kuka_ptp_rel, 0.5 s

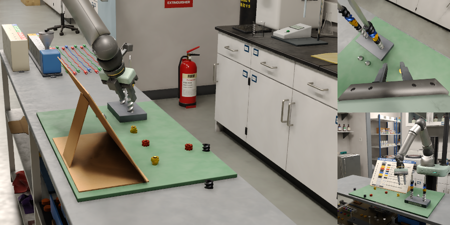R joints -4 41 -19 110 83 36 59, 608 -13 129, 42 35 -84, 64 -76 0, 35. Torso joints 587. Base. Camera 97 -1693 661, 35 88 -32, 93 -36 1

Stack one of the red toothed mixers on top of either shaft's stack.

PTP_REL {A1 5.12, A2 9.93, A3 -7.43, A4 -11.83, A5 -11.75, A6 6.48, A7 6.74}
